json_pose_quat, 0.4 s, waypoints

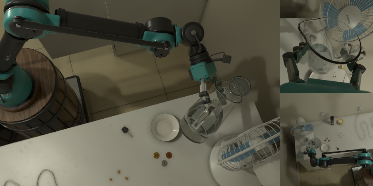R 943 -419 187, 11 -92 -38, -65 -36 67, 103. Camera 644 -606 1106, 7 32 -95, 96 -27 -2
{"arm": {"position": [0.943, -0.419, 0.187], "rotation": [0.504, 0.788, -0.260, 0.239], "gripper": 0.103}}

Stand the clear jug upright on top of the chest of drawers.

{"arm": {"position": [0.788, -0.415, 0.200], "rotation": [0.371, 0.772, -0.385, 0.345], "gripper": 0.075}}
